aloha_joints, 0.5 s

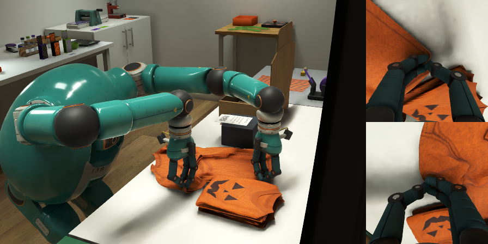R joints 135 59 -88 112 105 -82 1, 466 -75 808, 0 0 -100, 18 98 0, 0, tips 0 -2 141, 12 4 144, -12 6 144. L joints 125 37 -73 54 -89 96 12, 658 68 801, 0 1 -100, 84 -54 -1, 0, tips 0 3 142, 12 -5 144, -12 -7 144. Torso joints 276. Base. Camera 986 -956 1408, -46 80 -38, 87 49 -3
[2.181, 0.637, -1.270, 0.941, -1.552, 1.677, 0.217, 0.00, 0.000, 0.003, 0.142, 0.012, -0.005, 0.144, -0.012, -0.007, 0.144, 2.365, 1.031, -1.534, 1.956, 1.833, -1.432, 0.016, 0.00, 0.000, -0.002, 0.141, 0.012, 0.004, 0.144, -0.012, 0.006, 0.144, 0.276, 0.000, 0.000, 0.000]

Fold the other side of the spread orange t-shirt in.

[2.189, 0.649, -1.262, 0.949, -1.544, 1.689, 0.084, 0.00, 0.000, -0.018, 0.128, 0.012, 0.013, 0.135, -0.012, 0.012, 0.134, 2.405, 1.037, -1.524, 1.959, 1.873, -1.454, -0.051, 0.00, 0.000, 0.016, 0.129, 0.012, -0.012, 0.135, -0.012, -0.012, 0.135, 0.277, 0.000, 0.000, 0.000]
